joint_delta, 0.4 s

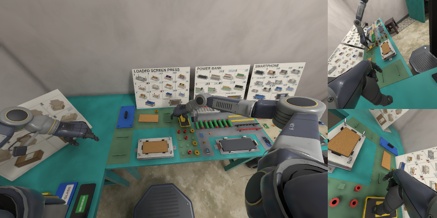R joints 44 83 -112 82 107 -37 -44, 522 -141 69, 5 -8 -100, 36 93 -5, 54, tips 15 0 124, 15 94 125, 6 43 74, -10 40 66, -21 39 59. L joints 90 80 -92 96 116 -80 -78, 363 340 169, 1 -1 -100, -17 99 -1, 51, tips 15 -2 124, 15 -92 126, 6 -44 74, -10 -40 66, -21 -39 59. Torso joints 609. Base. Camera 111 -6 665, 65 -6 -76, -8 -100 0

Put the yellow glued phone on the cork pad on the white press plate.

R439417613243631263135501t500499500m500500500r500500499l500500499 L500498497499498502498499t500501500i500500500m500500500r500500500l499500499 T502 B500500500
